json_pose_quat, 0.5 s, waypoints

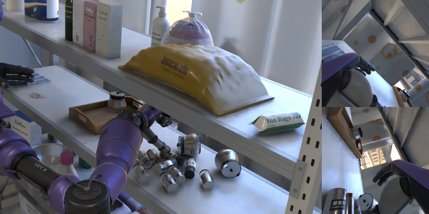R 732 -475 104, 71 -16 -68, 56 71 42, 113, tips 27 13 218, 41 151 219, 11 151 219, -18 70 115, -37 68 104. L 517 452 91, 44 -90 -9, -90 -43 -6, 168, tips 26 19 216, 37 -182 218, 7 -183 219, -22 -184 213, -49 -181 180. Camera -458 -1663 948, 64 66 -39, 74 -66 9
{"right": {"position": [0.732, -0.475, 0.104], "rotation": [0.392, 0.371, 0.838, 0.077], "gripper": 0.113, "thumb": [0.027, 0.013, 0.218], "index": [0.041, 0.151, 0.219], "middle": [0.011, 0.151, 0.219], "ring": [-0.018, 0.070, 0.115], "little": [-0.037, 0.068, 0.104]}, "left": {"position": [0.517, 0.452, 0.091], "rotation": [0.342, 0.615, -0.409, 0.581], "gripper": 0.168, "thumb": [0.026, 0.019, 0.216], "index": [0.037, -0.182, 0.218], "middle": [0.007, -0.183, 0.219], "ring": [-0.022, -0.184, 0.213], "little": [-0.049, -0.181, 0.180]}}

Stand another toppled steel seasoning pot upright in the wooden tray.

{"right": {"position": [0.749, -0.476, 0.092], "rotation": [0.444, 0.279, 0.850, -0.053], "index": [0.041, 0.152, 0.219], "middle": [0.011, 0.152, 0.219], "ring": [-0.018, 0.071, 0.115], "little": [-0.037, 0.069, 0.103]}, "left": {"position": [0.518, 0.452, 0.091], "rotation": [0.342, 0.615, -0.409, 0.582], "thumb": [0.026, 0.018, 0.216]}}
